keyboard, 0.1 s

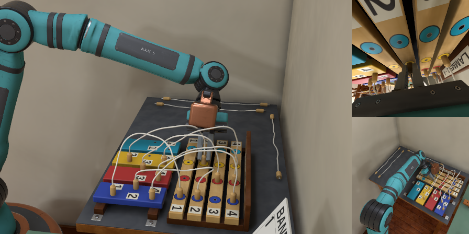R 75 586 976, -10 76 -65, 99 0 -16, 12. Base. Camera 642, 0 43 90, 100 0 0

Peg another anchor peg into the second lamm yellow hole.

> z15
